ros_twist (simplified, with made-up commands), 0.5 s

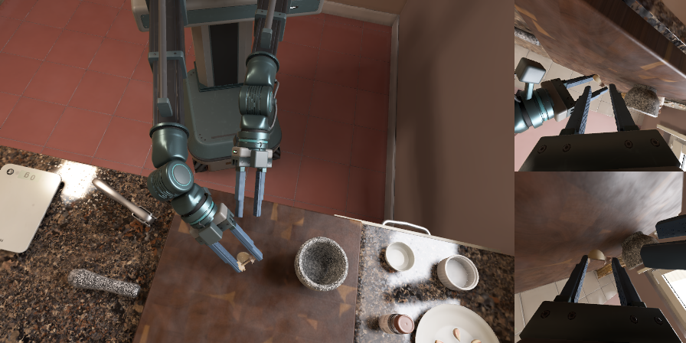R 902 -110 84, 63 51 -59, -21 84 50, 44. L 803 -88 110, 85 -22 -49, 0 91 -42, 34. Camera 1011 -156 796, -39 14 -91, 21 98 6

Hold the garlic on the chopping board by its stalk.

right_twist: {linear: {x: 0.002, y: -0.001, z: 0.009}, angular: {x: 0.49, y: 0.41, z: -0.17}}
right_gripper: {position: 0.034}
left_twist: {linear: {x: 0.044, y: -0.018, z: 0.001}, angular: {x: -0.01, y: -0.02, z: 0.03}}
left_gripper: {position: 0.034}
